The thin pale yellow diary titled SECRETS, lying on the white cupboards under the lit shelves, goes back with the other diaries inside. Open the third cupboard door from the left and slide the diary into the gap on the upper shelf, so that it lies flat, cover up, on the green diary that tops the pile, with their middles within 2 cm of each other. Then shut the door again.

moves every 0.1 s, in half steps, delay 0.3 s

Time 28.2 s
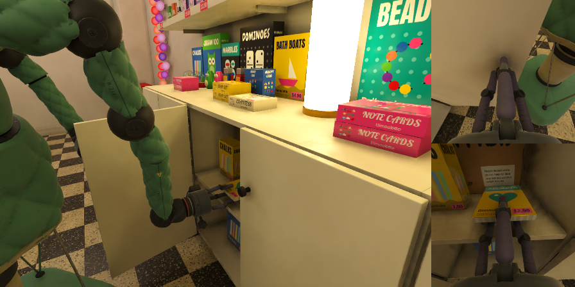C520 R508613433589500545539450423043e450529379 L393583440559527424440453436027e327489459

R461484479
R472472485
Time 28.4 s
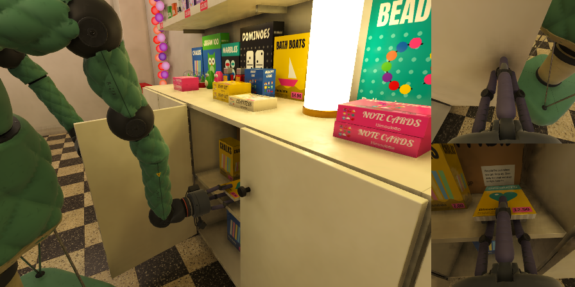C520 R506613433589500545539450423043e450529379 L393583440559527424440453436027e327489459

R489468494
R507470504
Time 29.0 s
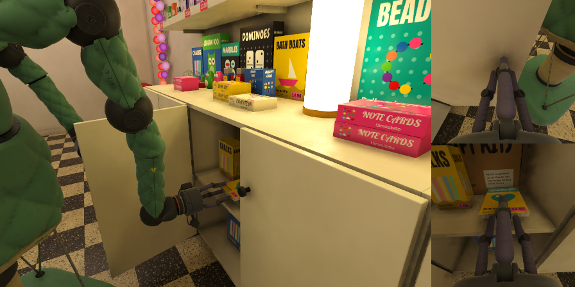C520 R503608431589500545539450423043e451524379 L393583440559527424440453436027e327489459

R529496513
R519496510
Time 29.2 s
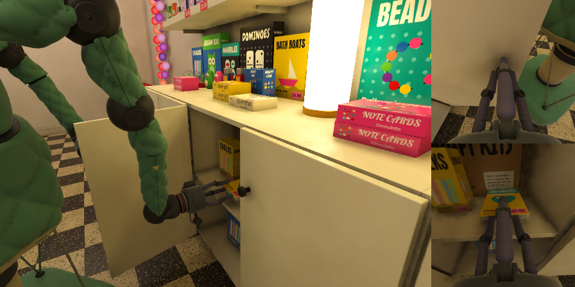C520 R506608432589500545539450423043e452524380 L393583440559527424440453436027e327489459

R511496506
hold
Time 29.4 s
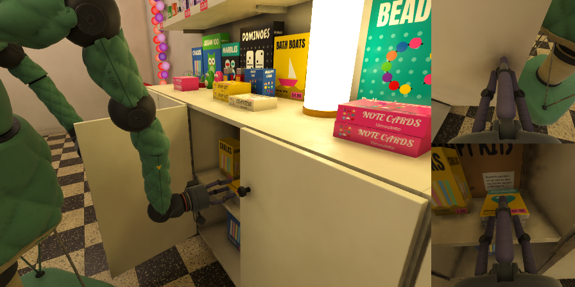C520 R508608433589500545539450423043e452524380 L393583440559527424440453436027e327489459

hold
hold
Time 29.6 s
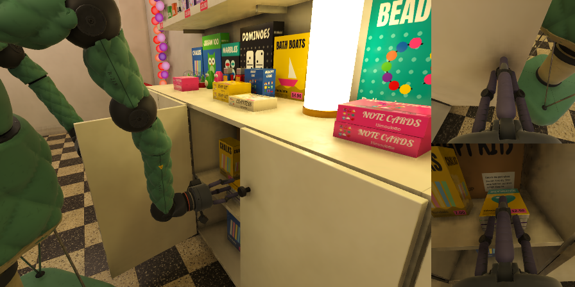C520 R509608434589500545539450423043e452524380 L393583440559527424440453436027e327489459

R489494494
R475490487
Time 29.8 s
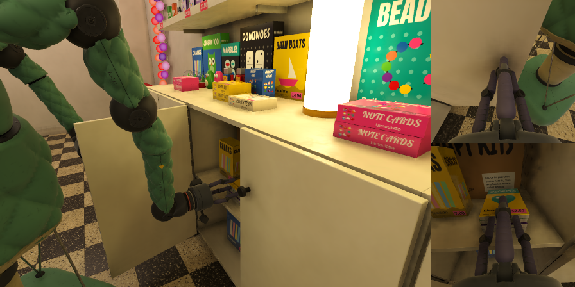C520 R509608434589500545539450423043e453524380 L393583440559527424440453436027e327489459

R450486475
R430480462500498500503 L498504492
R421476448499498502500 L504504484499498502500
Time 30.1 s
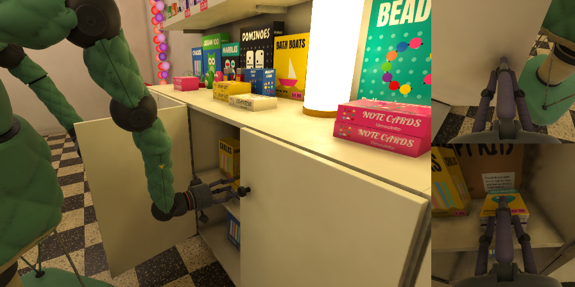C520 R507607433589500545539450423043e452524380 L393583440559527424440453436027e327489459

R426468435496498503509 L513504471499492502500
R448460420495496504500 L530504453499484502500
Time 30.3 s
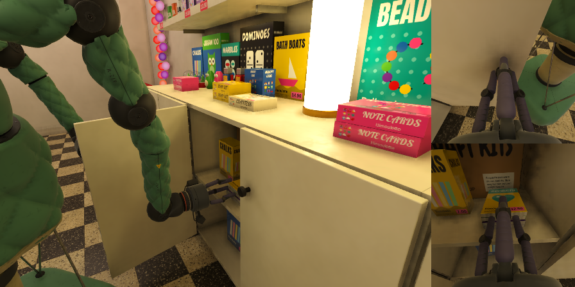C520 R503607431589500546540450423043e452522379 L393583440559527424440453436027e327489459

R472454405493494508518 L544504435499478502500
R499448393493494512500 L563504421499470502500
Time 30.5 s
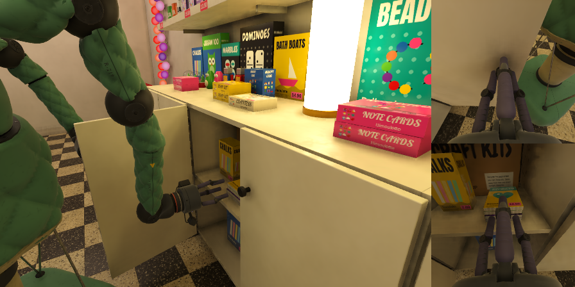C520 R497605426589502546541450424044e451519378 L393583439561527425441453435027e327488459

R517442384491492516511 L577502412499466502500
R527438378489490517500 L589502412497462501500
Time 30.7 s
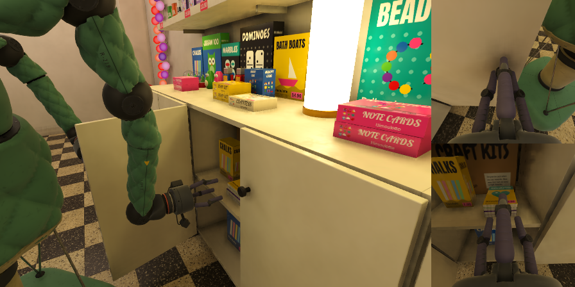C520 R494600417588505548544449426062e453514373 L398583433567527431447453430027e327486459

R532436374489490517512 L594502414497462501500
R534436373489490517500e553392381 L599502422497462501500
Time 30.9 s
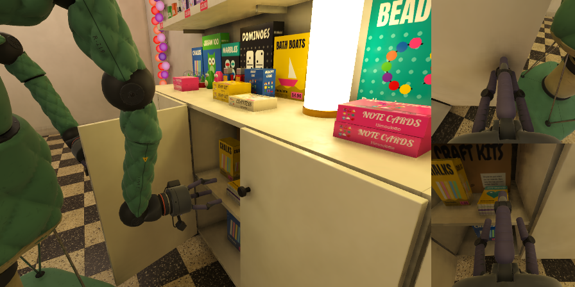C520 R494597411587509549547450427069e458507366 L402583428572528436452453426027e328485458

R534436373489490517512e544390381 L603502426497462501500
R534436373488490518500 L607502433497462501500
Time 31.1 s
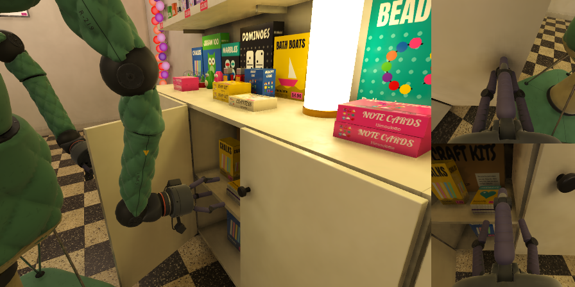C520 R497593401585515551551450430079e462498357 L410583421579528445461453421027e332484456

R533436372488490518511 L610502439498462499500
R533436377489490517500 L613502447498462499500
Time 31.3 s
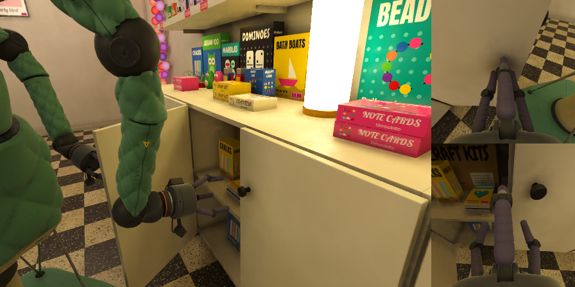C520 R500587388582522553557450434091e466490348 L421583414586528457473453416027e339484453

R529442384489490517505 L616502454498462499500
R526452405491492513500 L618502462498460499500
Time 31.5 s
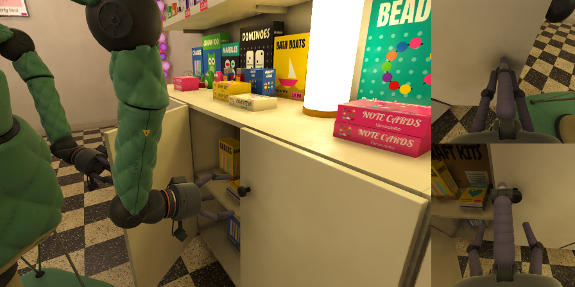C520 R503582379579528555561451437099e468481339 L430583409590528467483453414027e348484449

R518464428494494511500 L620502467498460499500
R511478458 L622502475498460499500
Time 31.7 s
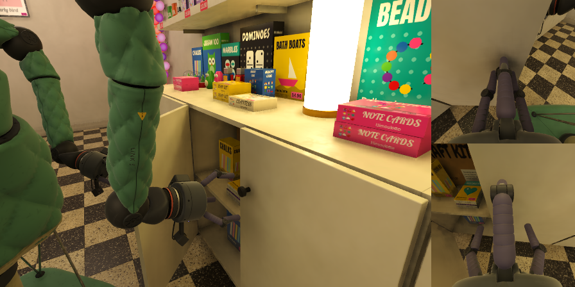C520 R505578372577532556564452440102e468472331 L437583406593528475490453413027e358484442

L626504482498462499500
L627504489498462499500
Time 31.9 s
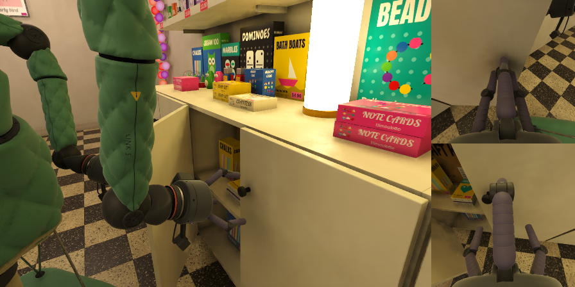C520 R507575365574536556567453442102e467466326 L446583403595528486501452412027e370484434

L626504498498462499500
L625502504498460499500
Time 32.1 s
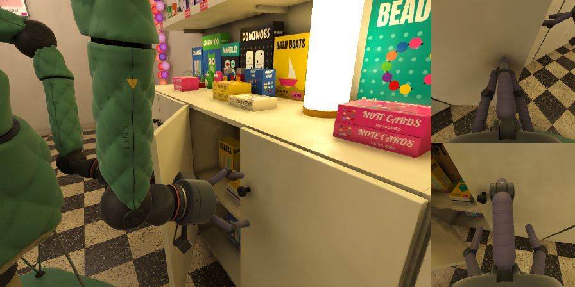C520 R507574363573537557568454443102e467464325 L456583401596528496511452413027e381483423

L625502513498460499500
R498496499 L624502519498460499500
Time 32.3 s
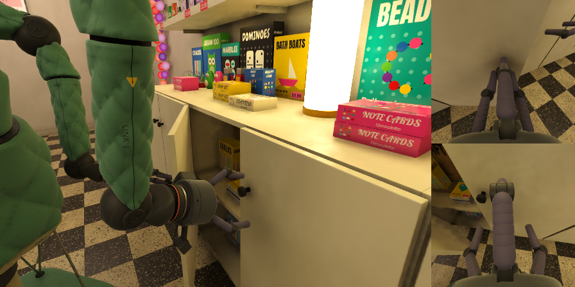C520 R507574362574537557568454443102e467464325 L469583401596528510522452415027e389482412

L620502526498460499500
L607502528499462497500
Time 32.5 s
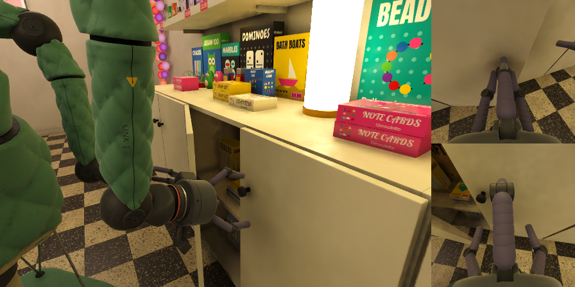C520 R507574362574537557568454443102e467464325 L477583402594528518530452417027e395483402

L591502529499466497500
L568502525499474497500
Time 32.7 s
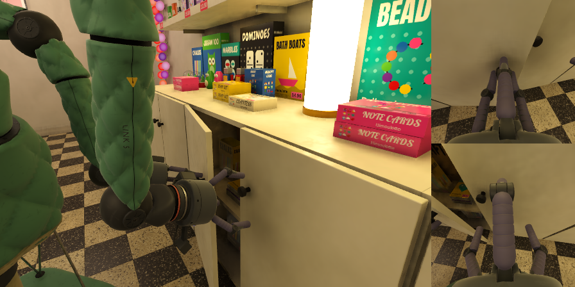C520 R507574362574537557568454443102e467464325 L490583404591528531541453422027e400485394

L546502520499482497500
L524502511
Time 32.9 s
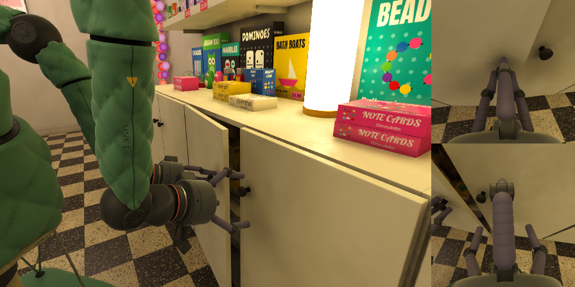C520 R507574362574537557568454443102e467464325 L496583406588528538547453426027e402488388

hold
L503502504
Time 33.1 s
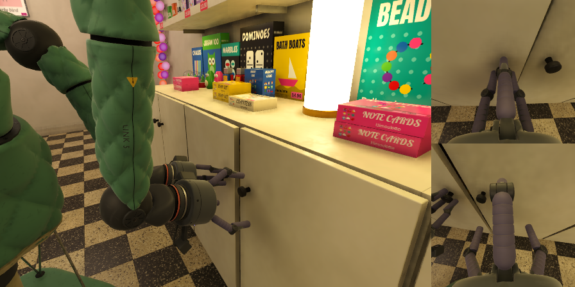C520 R507574362574537557568454443102e466464325 L502583408585528544552453429027e404491385

hold
hold
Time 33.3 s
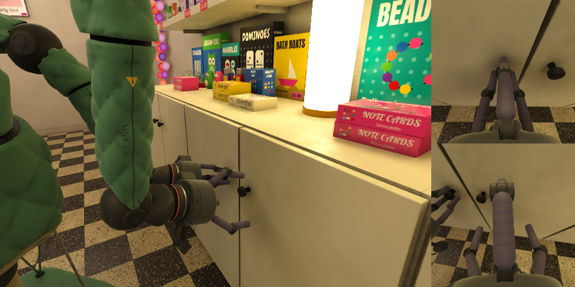C520 R507574362574537557568454443102e466464325 L502583408585528544552453429027e404492385

L503502504498498499521
hold
hold
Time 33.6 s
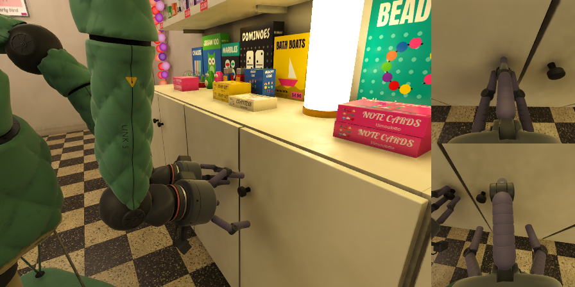C520 R507574362574537557568454443102e466464325 L502583408585528545552452429027e404492385

hold
hold
L498494499
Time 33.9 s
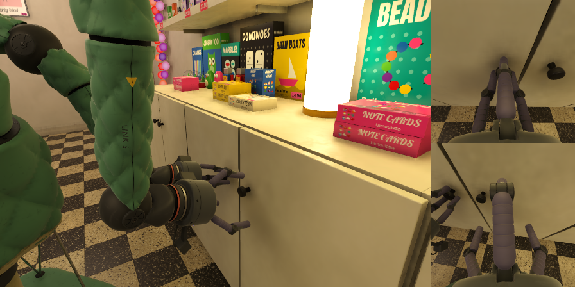C520 R507574362574537557568454443102e466464325 L502584409585528545553452430035e404492385

hold
hold
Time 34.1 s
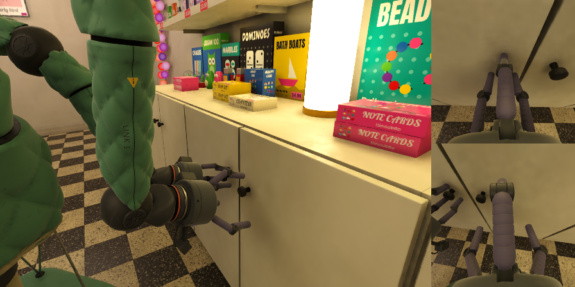C520 R508574362574537557568454443102e467464325 L502584409585528545553452430047e404493385

L493494496
L481490490
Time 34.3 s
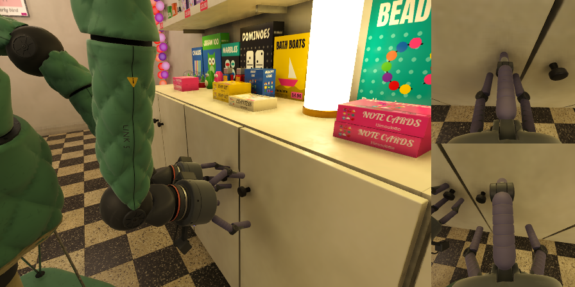C520 R507574362574537557568454443102e467464325 L502584409585528545553452430047e404493385

L458484477500502500517
L431474463
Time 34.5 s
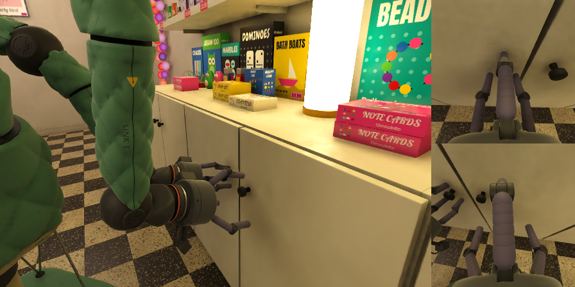C520 R507574362574537557568454443102e466464325 L502584409585528545553452430048e404493385

L409468453500500500540
L399464448501500498540
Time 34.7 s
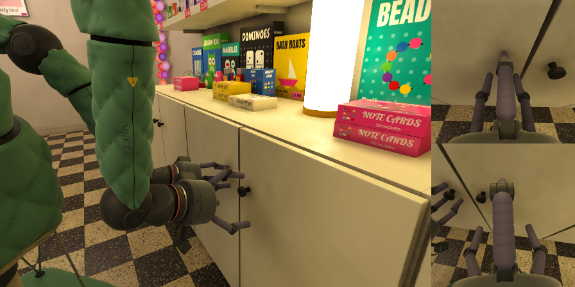C520 R507574362574537557568454443102e466464325 L500583407585528545553452430048e404490384

L404468450501500498539
L422474460
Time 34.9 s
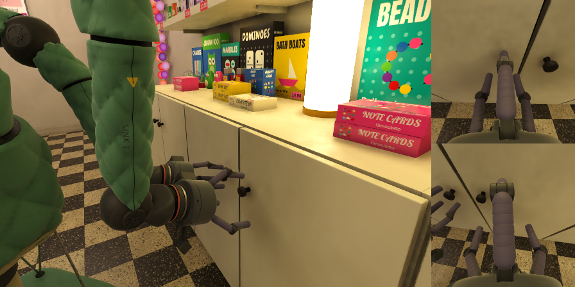C520 R507574362574537557568454443102e466464325 L493581404585528544552452430063e403485383

L448480474
L471488487
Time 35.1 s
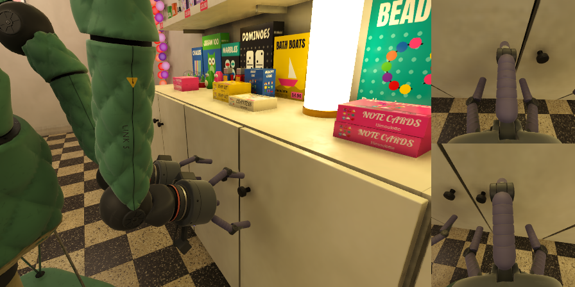C520 R507574362574537557568454443102e466464325 L485578400585528544552452430100e402480381

hold
hold
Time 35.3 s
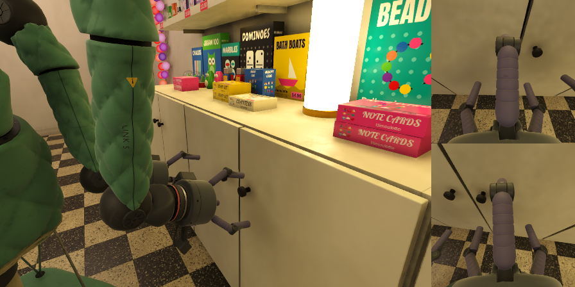C520 R507574362574537557568454443102e466464325 L480577397585528544552452430102e401477379

hold
hold
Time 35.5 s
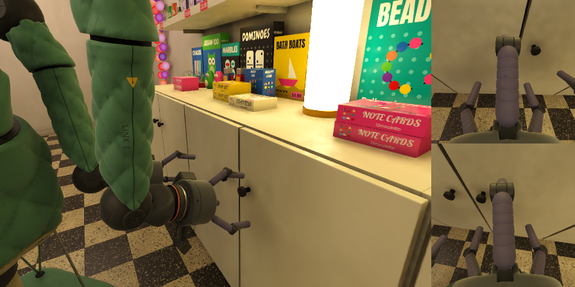C520 R507574362574537557568454443102e466464325 L479576396585527544552452430102e401476379

hold
hold
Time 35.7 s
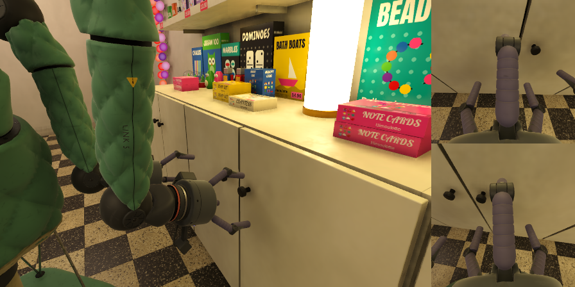C520 R507574362574537557568454443102e466464325 L479576396585527544552452430102e401476379

hold
hold
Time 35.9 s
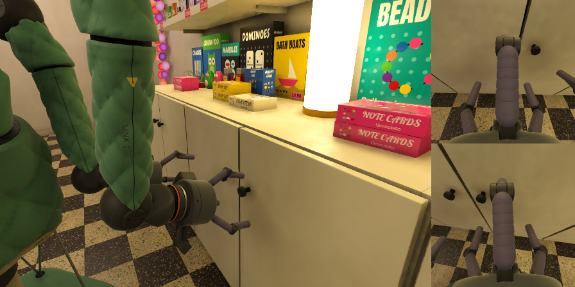C520 R507574362574537557568454443102e466464325 L479576396585527544552452430102e401476379

hold
hold
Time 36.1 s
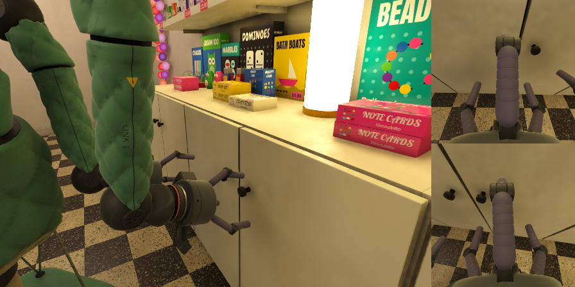C520 R507574362574537557568454443102e466464325 L479576396585527544552452430102e401476379

hold
hold
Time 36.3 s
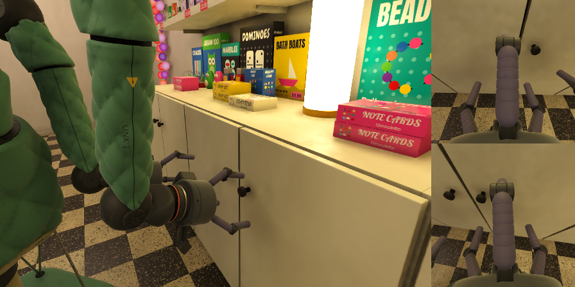C520 R507574362574537557568454443102e466464325 L479576396585527544552452430102e401476379

done
